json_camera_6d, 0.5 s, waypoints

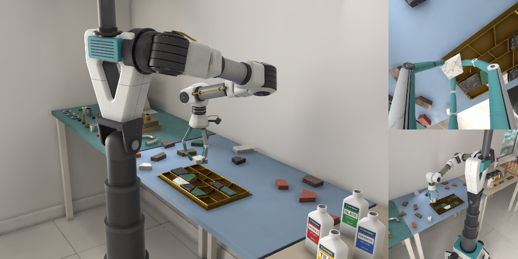R 20 124 1832, 0 95 31, -52 27 -81, 50, tips 0 -32 199, 26 16 199, -28 16 199. Base. Camera 752, 0 -95 -31
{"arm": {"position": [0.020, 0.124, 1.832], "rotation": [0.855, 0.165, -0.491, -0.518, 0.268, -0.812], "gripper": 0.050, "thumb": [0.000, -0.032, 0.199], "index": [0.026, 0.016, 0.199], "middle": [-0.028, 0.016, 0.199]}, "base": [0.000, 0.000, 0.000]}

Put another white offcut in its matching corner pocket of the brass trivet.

{"arm": {"position": [0.016, 0.131, 1.834], "rotation": [0.889, 0.147, -0.434, -0.458, 0.278, -0.844], "gripper": 0.035, "thumb": [0.000, -0.019, 0.196], "index": [0.014, 0.007, 0.195], "middle": [-0.012, 0.003, 0.194]}, "base": [0.000, 0.000, 0.000]}
